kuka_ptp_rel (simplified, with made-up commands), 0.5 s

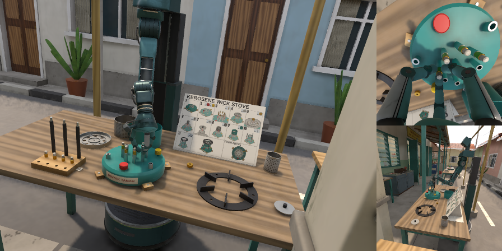R joints -25 20 99 10 -82 165, 487 207 114, -1 -3 -100, -75 -66 3, 12, tips 0 -14 150, 12 7 151, -13 8 151. Torso joints 704. Base. Camera 1309 621 595, -89 -26 -36, -32 94 12

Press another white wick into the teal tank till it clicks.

PTP_REL {A1 0.02, A2 2.23, A3 3.88, A4 -0.25, A5 -5.97, A6 1.19}
GRIP(12.8)
SET_index({index_x 1.1, index_y 1.4, index_z 0.0})
